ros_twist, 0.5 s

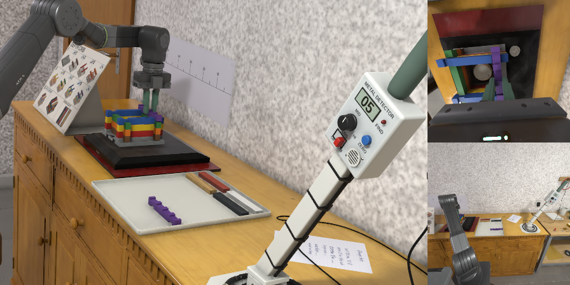R 692 318 137, 0 0 -100, 100 2 0, 15. Base. Camera -39 -1327 559, 49 83 -27, 87 -48 10

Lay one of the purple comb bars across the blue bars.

twist: {linear: {x: -0.001, y: 0.000, z: -0.004}, angular: {x: 0.00, y: 0.00, z: 0.00}}
gripper: {position: 0.026}
cmd_vel: {linear: {x: 0.000, y: 0.000}, angular: {z: 0.000}}
